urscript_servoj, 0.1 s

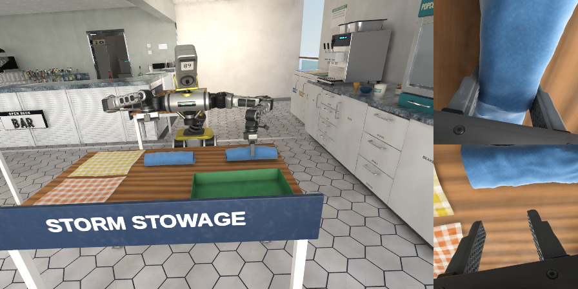R joints 102 45 -82 112 96 -96 57, 424 -159 982, 17 3 -98, -18 98 0, 50. L joints 75 76 -76 105 86 -91 -61, 401 385 849, 0 0 -100, 100 0 0, 49. Torso joints 321. Base. Camera 1579 246 1377, -93 -4 -38, -2 100 -6
servoj([1.7805, 0.7941, -1.4359, 1.9546, 1.6683, -1.6789, 0.9961]) # right
rq_move(138) # right
servoj([1.3073, 1.3249, -1.3210, 1.8365, 1.5076, -1.5850, -1.0637]) # left
rq_move(141) # left
set_torso([0.321])
set_base([0.000, 0.000, 0.0000])

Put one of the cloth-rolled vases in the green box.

servoj([1.3467, 1.3301, -1.2858, 1.8457, 1.5390, -1.6535, -1.0604]) # left
rq_move(153) # left
